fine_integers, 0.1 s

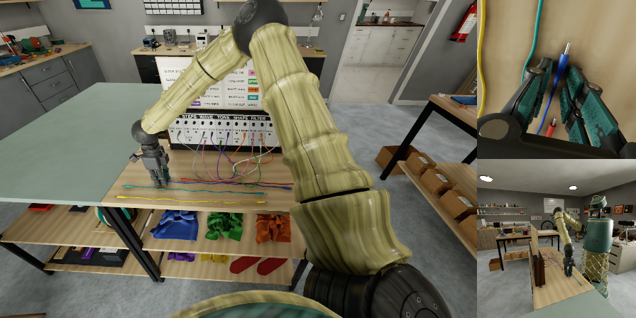R 773 -146 19, 0 0 -100, 75 -66 0, 22. Base. Head -37 40. Camera 118 -51 621, 61 -46 -65, -60 -80 0
77348,-14580,1858,-28616,-12940,-76,2217,0,0,0,-6451,7052

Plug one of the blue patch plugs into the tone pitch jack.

77379,-14645,1493,-28608,-12939,-128,2219,-5,0,1,-6449,7052
